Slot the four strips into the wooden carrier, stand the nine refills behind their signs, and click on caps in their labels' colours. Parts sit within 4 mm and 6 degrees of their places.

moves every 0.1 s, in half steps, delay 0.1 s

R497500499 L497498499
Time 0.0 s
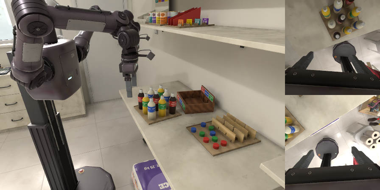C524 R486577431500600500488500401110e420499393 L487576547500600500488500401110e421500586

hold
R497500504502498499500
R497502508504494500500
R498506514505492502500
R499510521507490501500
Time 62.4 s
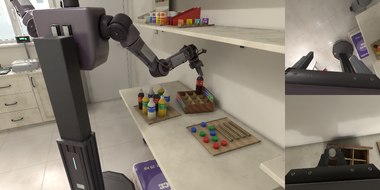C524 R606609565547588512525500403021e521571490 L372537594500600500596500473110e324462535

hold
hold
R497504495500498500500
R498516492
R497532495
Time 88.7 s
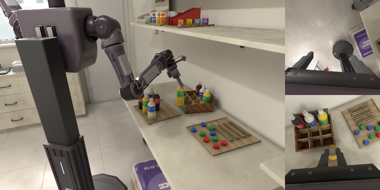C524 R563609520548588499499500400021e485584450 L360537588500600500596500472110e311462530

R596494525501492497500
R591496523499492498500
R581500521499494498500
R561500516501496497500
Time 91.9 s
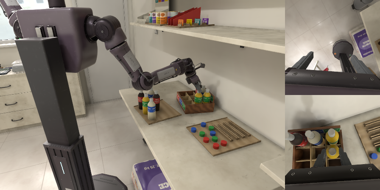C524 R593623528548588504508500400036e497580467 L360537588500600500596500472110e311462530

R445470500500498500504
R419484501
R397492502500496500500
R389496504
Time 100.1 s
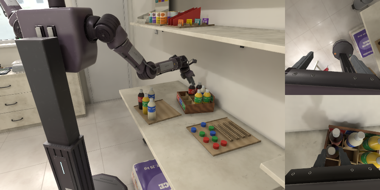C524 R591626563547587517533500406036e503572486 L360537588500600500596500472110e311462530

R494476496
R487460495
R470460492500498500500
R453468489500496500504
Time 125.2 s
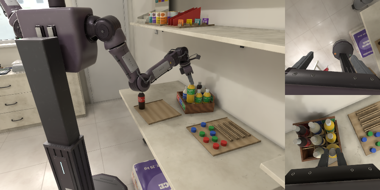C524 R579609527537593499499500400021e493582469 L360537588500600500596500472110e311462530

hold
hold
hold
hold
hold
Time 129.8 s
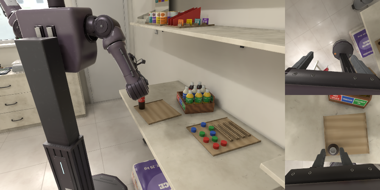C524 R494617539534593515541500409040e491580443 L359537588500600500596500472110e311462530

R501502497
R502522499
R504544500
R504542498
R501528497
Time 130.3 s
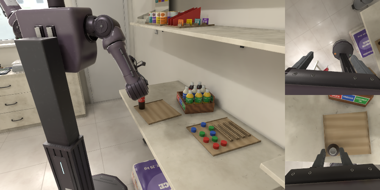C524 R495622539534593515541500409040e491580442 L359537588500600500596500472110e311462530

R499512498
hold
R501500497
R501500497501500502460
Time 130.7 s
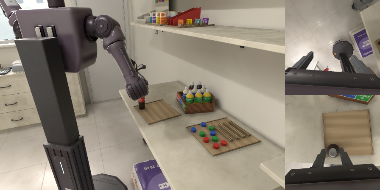C524 R495626539534593515541500409040e491579442 L359537588500600500596500472110e311462530

hold
hold
hold
hold
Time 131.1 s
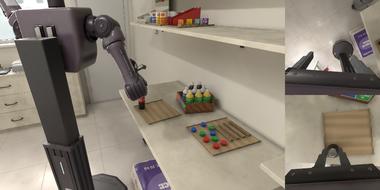C524 R495626539534593516541500409026e490580441 L359537588500600500596500472110e311462530

hold
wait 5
R501500497
hold
hold
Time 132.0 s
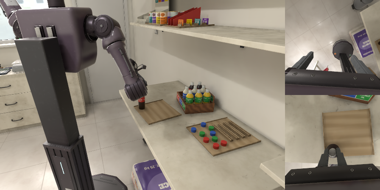C524 R495626539533593516541501409021e489580441 L359537588500600500596500472110e311462530

R508480498
R519462502
R540458510502504499500
R561462517502506499500
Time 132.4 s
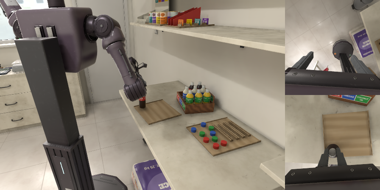C524 R498621540533593516541500409021e487581442 L359537588500600500596500472110e311462530

R583470521500508500500
R596474525499510498500
R601476527499510498500
R604476528502508499500
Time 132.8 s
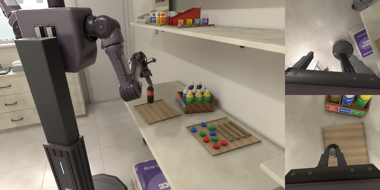C524 R514616544535593513536500407021e483585450 L359537588500600500596500472110e311462530

R601478527502508499500
R601476527502510499500
R601474527502510499500
R601476527499510498500
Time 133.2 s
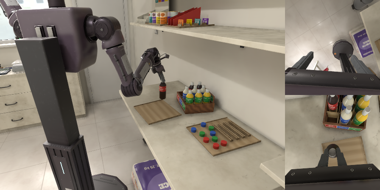C524 R537612551535593511529500404021e484586465 L359537588500600500596500472110e311462530

R603478526499510498500
R603482526502510499500
R599490526502508499500
R589498524501508497500
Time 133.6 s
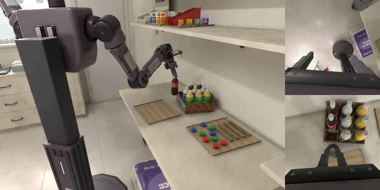C524 R560608557536593508521500402021e492581480 L359537588500600500596500472110e311462530

R568502517501506497500
R543504511501504497500
R520500504
hold
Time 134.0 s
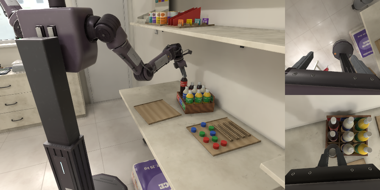C524 R576609562537593507517500401021e500574489 L360537588500600500596500472110e310462530

R496496497500500500500
hold
hold
R494496496
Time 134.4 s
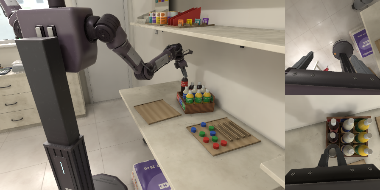C524 R576609562537593506517500401021e500574489 L359537588500600500596500472110e310462530

R491500495
R492522497
R495546498
R496560497
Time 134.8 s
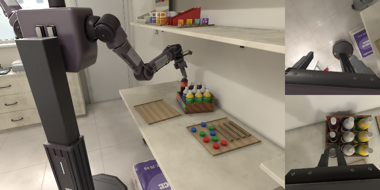C524 R576612562537593507517500401021e499575488 L360537588500600500596500472110e311462530

R499558498
R496542497
R496524497
R496510497
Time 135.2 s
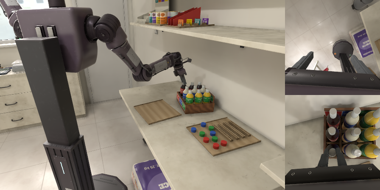C524 R575624562537593506517500401021e497576488 L360537588500600500596500472110e311462530

hold
hold
hold
R497500499501500502515
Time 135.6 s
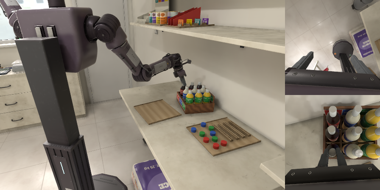C524 R575626562537593507517500401021e497576488 L359537588500600500596500472110e311462530

hold
hold
hold
hold
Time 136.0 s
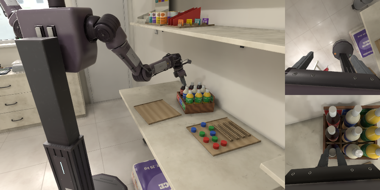C524 R575626562537593507516500401028e497576488 L359537588500600500596500472110e311462530

R499496498500500500500
R498492496
R499476494
R498458490
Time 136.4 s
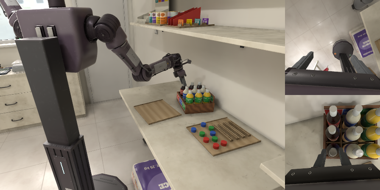C524 R575625562536593506517500401036e497576488 L359537588500600500596500472110e311462530

R494454478501504497500
R488462461501508497506
R484480434500514496500
R480496410500520496500
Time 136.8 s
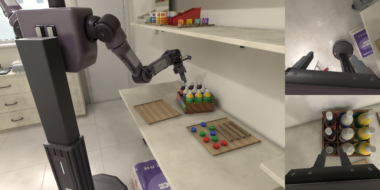C524 R574617557538592506514501401036e496578484 L359537588500600500596500472110e311462530

R478508398499522494500
R480514392499522494500
R484524392499522494500
R486532396499522494500
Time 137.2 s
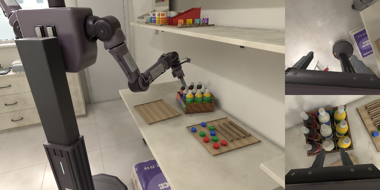C524 R570618536543590500498500400042e492583466 L359537588500600500596500472110e311462530

R488540400498522492500
R490544400498522492500
R494546399499520494500
R499546399497520495500
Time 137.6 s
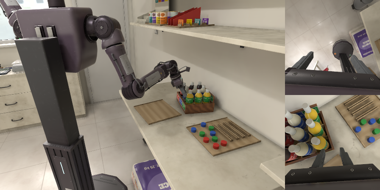C524 R567626514547588492482501402042e485584448 L359537588500600500596500472110e311462530

R499546399497522495500e476490449
R501544400497522493500
R505546398497520493500
R507546402497520495500
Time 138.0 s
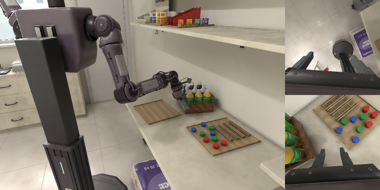C524 R567637491549585482466500406042e478582437 L359537588500600500596500472110e311462530

R508542405497520495500
R508538414497518495500
R507530435498512496500
R505520455498508496500
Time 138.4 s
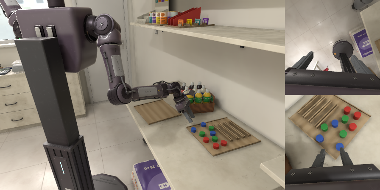C524 R569647469549583473451500413042e471582433 L359537588500600500596500472110e311462530

R502508477
hold
hold
hold
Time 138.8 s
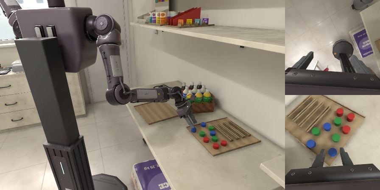C524 R569649465549582471449500414042e470582433 L359537588500600500596500472110e311462530

hold
hold
R500522500
R502544499
R500540500
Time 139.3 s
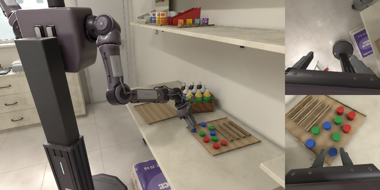C524 R570653465549582471449500414042e470582434 L359537588500600500596500472110e311462530

R500526500
R499512498
hold
hold
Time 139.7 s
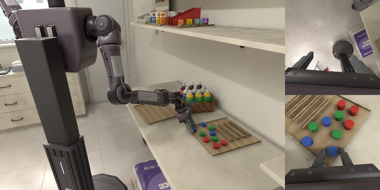C524 R570658465549582471449500414042e471583436 L360537588500600500596500472110e311462530

R498498496500500500460
R499498498500500500460
R499498498500500500460
hold
hold
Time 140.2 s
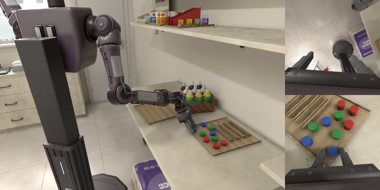C524 R570658465549582471449500414042e471583436 L359537588500600500596500472110e311462530

R499500498500500500471
hold
hold
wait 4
R503480505500498500500
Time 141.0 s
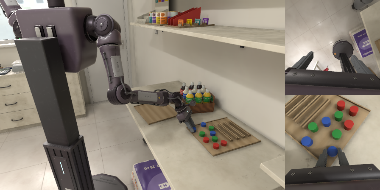C524 R570658465549582471449500414028e471583436 L359537588500600500596500472110e311462530

R508458516500496500500
R517446536500492500500
R525442557500486500500
R532440573500482500500e542496513
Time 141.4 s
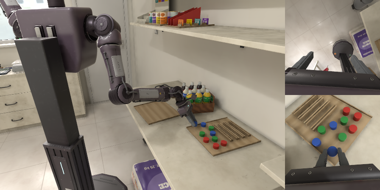C524 R573649471551582473454500411028e473583436 L359537588500600500596500472110e311462530

R536442580500480500500e546498522
R539442581500480500500e544500532
R539442583502478499500e542500538
R538440584502478499500
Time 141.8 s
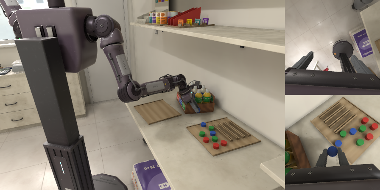C524 R581636489554582481468500405028e482582440 L360537588500600500596500472110e311462530

R535440583500480500500
R535442583500480500500
R537446582502478499500
R538454584502478499500
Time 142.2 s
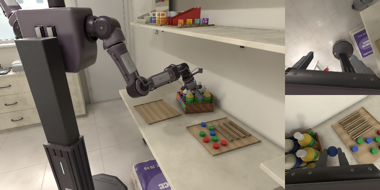C524 R590623508557582490483500401028e492581450 L359537588500600500596500472110e311462530

R539464588500478500500
R539478592500476500500
R541488596502476499500
R537496593502476499500
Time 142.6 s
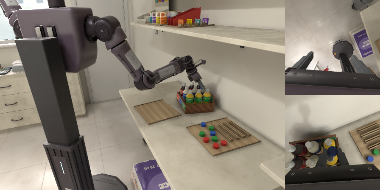C524 R599617528557582500501499400028e500578465 L360537588500600500596500472110e311462530

R536496585502478499500
R526496563502484499500
R514496540500490500500
R504498518500494500500
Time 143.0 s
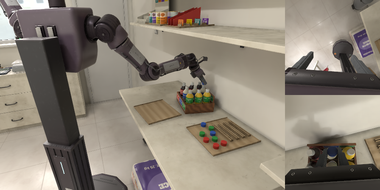C524 R607617545557582508515500401028e507572479 L360537588500600500596500472110e311462530

hold
hold
hold
hold
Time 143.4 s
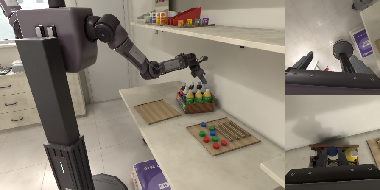C524 R607617546556582509517500401028e508570481 L360537588500600500596500472110e311462530

hold
R496498500
hold
hold
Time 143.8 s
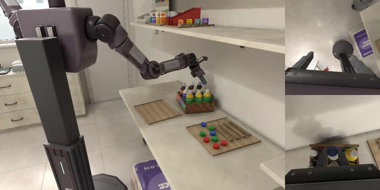C524 R607617547556582509516500401028e508570481 L360537588500600500596500472110e311462530

hold
R496504497
R496510495
R496516495
R496518497
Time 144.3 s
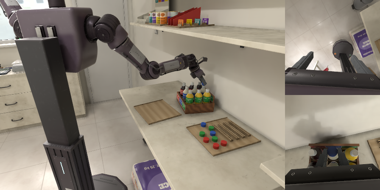C524 R607619546556582509516500401028e508571481 L360537588500600500596500472110e311462530

R497522499
R497522499
R497524499
R496528497
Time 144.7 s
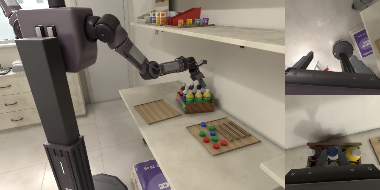C524 R607623547557582510516500401028e507571482 L359537588500600500596500472110e311462530

R496530497
hold
hold
hold
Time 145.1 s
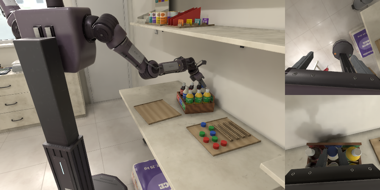C524 R607623546558581510516500401028e508570482 L358537588500600500596500472110e311462530

R496516497498498505510
R498504496500498504513
R498502496500500504500
hold
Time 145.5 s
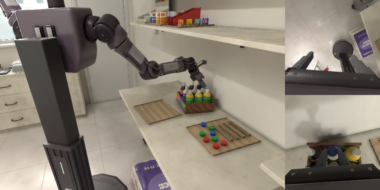C524 R607623547557581510516500401028e507571482 L359538588500600500596500472110e311462530

R496500497
R498490496
R495472494
R493456490500502500500
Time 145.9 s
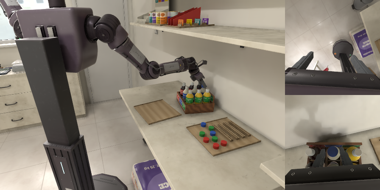C524 R607623547556582509516500401041e507571482 L360537588500600500596500472110e311462530

R488456479500506500500
R480466463500510500500
R468482438500516500500
R462494414500520500500
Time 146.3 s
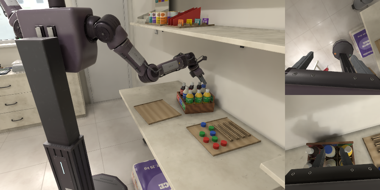C524 R604615541557582506511500401041e506573477 L360537588500600500596500472110e311462530

R459502400500524500500
R461506395500526500500
R466516395500526500500e473512429
R469526397500526500500
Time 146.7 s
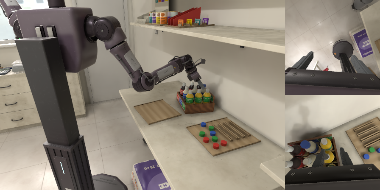C524 R595615519557582496493501400041e498580462 L359537588500600500596500472110e311462530

R473538402500524500500
R475548406498524501500
R477552405498524501500
R477552405500522500500
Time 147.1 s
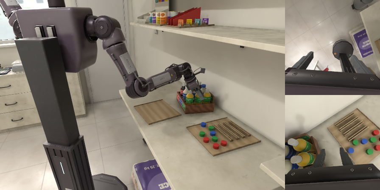C524 R589625497555582485474500403041e491581449 L360537588500600500596500472110e311462530

R477552405500522500500
R477552405500524500500
R478552406500522500500
R478550406500522500500
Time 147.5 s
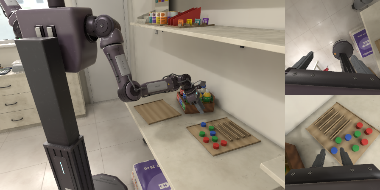C524 R585637476552582476458500409041e482583441 L359537588500600500596500472110e311462530

R477548414499522498500
R478544420499520498500e481498483
R482534438498514501500
R486522462500508500500
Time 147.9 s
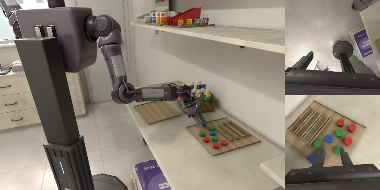C524 R580647458548582468444500417041e475583437 L359537588500600500596500472110e311462530

R493510481500504500500
hold
hold
R497498499
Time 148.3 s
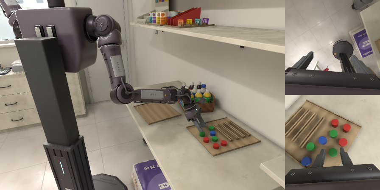C524 R579649455547582467442500418041e474583437 L359537588500600500596500472110e311462530

R499502498
R499522498
R500540500
R499538498
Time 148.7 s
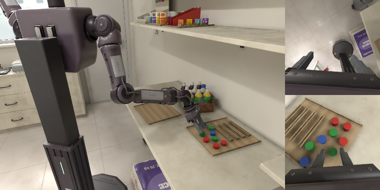C524 R579653455547582467442500418041e474583437 L359537588500600500596500472110e311462530

R500524500
R499510498
hold
hold
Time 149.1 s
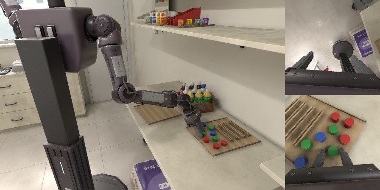C524 R579657455547582467442500418041e475584440 L360537588500600500596500472110e311462530

R497500499500502500460
R497500499500502500460
R500498500500500500460
hold
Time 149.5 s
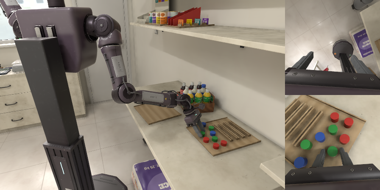C524 R579657455547582466442500419041e475584440 L359537588500600500596500472110e311462530

hold
R497500499502500499468
hold
hold
